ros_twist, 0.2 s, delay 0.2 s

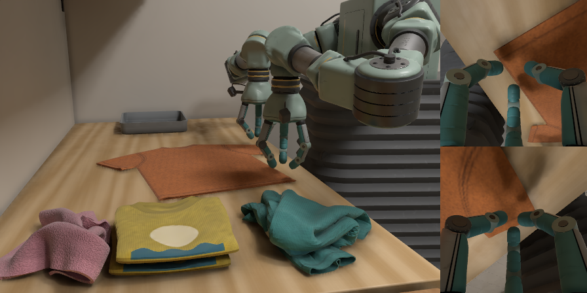R 355 11 42, 0 0 -100, -93 -36 0, 14, tips 0 -18 144, 13 7 143, -12 7 143. L 324 273 41, 0 0 -100, 94 35 0, 32, tips 0 24 146, 21 -12 147, -21 -12 147. Base. Camera 468 1136 289, -1 -97 -24, -100 1 0

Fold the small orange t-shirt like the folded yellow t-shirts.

right_twist: {linear: {x: 0.000, y: 0.000, z: 0.000}, angular: {x: 0.00, y: 0.00, z: 0.00}}
right_gripper: {position: 0.031}
right_thumb: {thumb_x: 0.000, thumb_y: 0.000, thumb_z: 0.000}
right_index: {index_x: 0.000, index_y: 0.000, index_z: 0.000}
right_middle: {middle_x: 0.000, middle_y: 0.000, middle_z: 0.000}
left_twist: {linear: {x: 0.000, y: 0.000, z: 0.000}, angular: {x: 0.00, y: 0.00, z: 0.00}}
left_gripper: {position: 0.032}
left_thumb: {thumb_x: 0.000, thumb_y: 0.000, thumb_z: 0.000}
left_index: {index_x: 0.000, index_y: 0.000, index_z: 0.000}
left_middle: {middle_x: 0.000, middle_y: 0.000, middle_z: 0.000}
cmd_vel: {linear: {x: 0.000, y: 0.000}, angular: {z: 0.00}}
